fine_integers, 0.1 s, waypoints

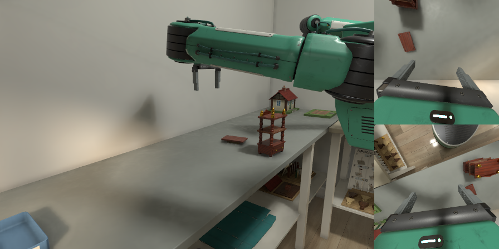R 456 -311 332, 0 0 -100, 0 100 0, 110. L 666 114 290, 0 0 -100, 0 100 0, 110. Base. Camera -100 812 371, 77 -59 -23, -61 -79 -3
45580,-31127,33199,-17,-31395,-29,11000,66597,11412,28982,20,-31388,-25,11000,0,0,0

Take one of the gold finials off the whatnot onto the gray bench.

45483,-31025,33208,-13,-31402,-15,11000,66563,11498,29009,23,-31408,-13,11000,305,3414,-702
